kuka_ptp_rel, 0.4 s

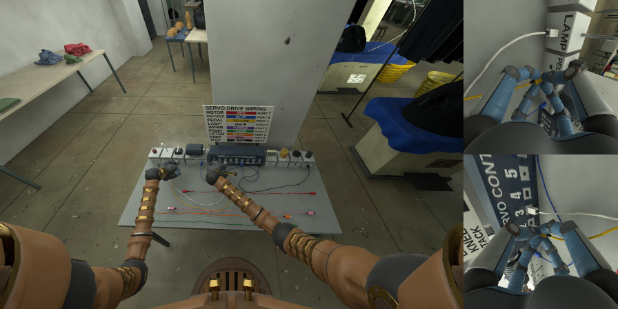R joints 2 19 -51 82 -21 -67 -74, 735 84 81, 70 -3 -72, -45 76 -47, 9, tips 0 -12 175, 16 -6 177, -5 16 177, -10 0 174. L joints 84 14 -78 93 19 -52 -140, 746 396 79, 70 -2 -72, 49 74 46, 13, tips 0 15 174, 17 5 176, -4 -18 176, -12 0 173. Torso joints 533. Base. Head 0 50. Camera 114 3 973, 64 0 -77, 0 -100 0

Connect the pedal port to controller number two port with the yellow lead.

R: PTP_REL {A1 -0.94, A2 0.99, A3 -0.53, A4 -1.86, A5 0.46, A6 2.03, A7 -0.44}
R: GRIP(0.0)
L: PTP_REL {A1 -1.17, A2 1.58, A3 -0.55, A4 -1.36, A5 2.83, A6 0.93, A7 -1.88}
L: GRIP(0.0)
